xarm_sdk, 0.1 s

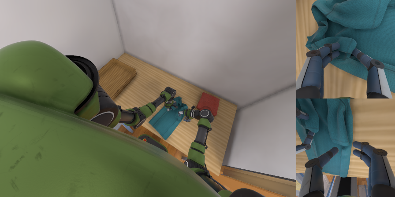R 462 -80 77, 0 14 -99, -1 -99 -14, 35, tips 0 -27 145, 12 26 146, -12 26 146. L 525 41 31, 34 -33 -88, -93 5 -37, 29, tips 0 24 146, 12 -22 147, -12 -22 147. Base. Camera 87 34 935, 38 25 -89, 55 -84 0
right.set_servo_cartesian([462.2, -80.1, 77.5, -172.2, 0.1, -0.4])
right.set_gripper_position(238)
right.move_thumb(0.0, -26.8, 145.1)
right.move_index(11.5, 25.7, 146.1)
right.move_middle(-11.5, 25.5, 146.1)
left.set_servo_cartesian([524.7, 40.6, 31.4, -157.1, -16.7, -100.2])
left.set_gripper_position(196)
left.move_thumb(0.0, 23.7, 145.7)
left.move_index(11.5, -22.4, 146.7)
left.move_middle(-11.5, -22.5, 146.8)
base.move(0.0, 0.0, 0.0)

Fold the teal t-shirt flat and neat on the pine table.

right.set_servo_cartesian([462.5, -79.3, 77.9, -172.2, 0.1, -0.3])
right.set_gripper_position(240)
right.move_thumb(0.0, -27.4, 145.2)
left.set_servo_cartesian([522.1, 39.4, 30.2, -157.1, -16.7, -100.2])
left.set_gripper_position(127)
left.move_thumb(0.0, 18.8, 145.6)
left.move_index(11.5, -17.9, 146.6)
left.move_middle(-11.5, -17.5, 146.8)
